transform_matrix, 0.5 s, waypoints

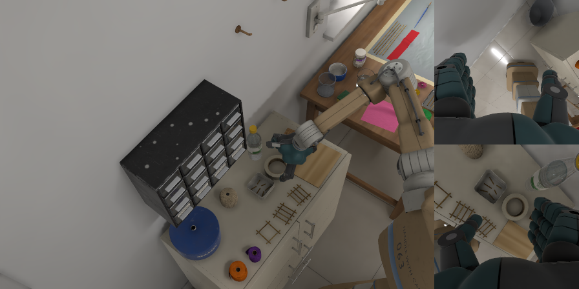R 332 -567 172, 29 -18 -94, -13 -98 15, 110, tips 0 -69 181, 43 67 184, 14 67 184, -14 67 184, -43 67 184. L 652 241 277, 0 0 -100, 0 -100 0, 156, tips 0 97 180, 43 -93 183, 14 -93 183, -14 -93 183, -43 -93 183. Camera 487 267 1653, 6 -54 -84, -99 9 -12
right matrix: 0.947 -0.134 0.292 0.332 -0.082 -0.980 -0.183 -0.567 0.311 0.149 -0.939 0.172; gripper: 0.110; thumb: 0.000 -0.069 0.181; index: 0.043 0.067 0.184; middle: 0.014 0.067 0.184; ring: -0.014 0.067 0.184; little: -0.043 0.067 0.184
left matrix: 1.000 0.001 -0.002 0.652 0.001 -1.000 0.001 0.241 -0.002 -0.001 -1.000 0.277; gripper: 0.156; thumb: 0.000 0.097 0.180; index: 0.043 -0.093 0.183; middle: 0.014 -0.093 0.183; ring: -0.014 -0.093 0.183; little: -0.043 -0.093 0.183

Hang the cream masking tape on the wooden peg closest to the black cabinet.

right matrix: 0.893 -0.102 0.438 0.330 -0.046 -0.990 -0.137 -0.623 0.447 0.102 -0.889 0.067; gripper: 0.111; thumb: 0.000 -0.070 0.181; index: 0.043 0.067 0.183; middle: 0.014 0.067 0.183; ring: -0.014 0.067 0.183; little: -0.043 0.067 0.183
left matrix: 1.000 0.002 -0.001 0.652 0.002 -1.000 0.000 0.241 -0.001 0.000 -1.000 0.277
